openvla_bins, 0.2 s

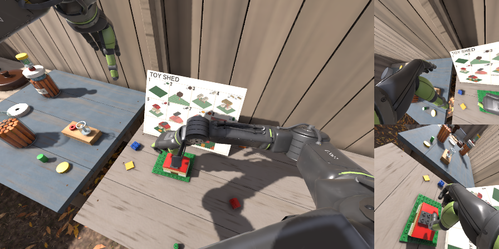R -74 121 624, -1 65 76, -92 -30 25, 27, tips 16 18 107, 16 76 107, 7 44 74, -10 41 66, -21 39 59. L -187 -161 424, 0 64 77, 26 74 -62, 96, tips 15 12 123, 21 -106 124, 4 -106 125, -13 -107 122, -28 -104 102. Base. Camera 654, 0 -64 -77

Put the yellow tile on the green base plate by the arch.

101 132 135 127 145 149 72 128 128 128 128 128 128 128 128 128 128 128 128 128 128 128 127 128 128 128 128 128 255 128 128 128 128 128 128 128 128 128 128 128 128 128 128 128 128 128 128
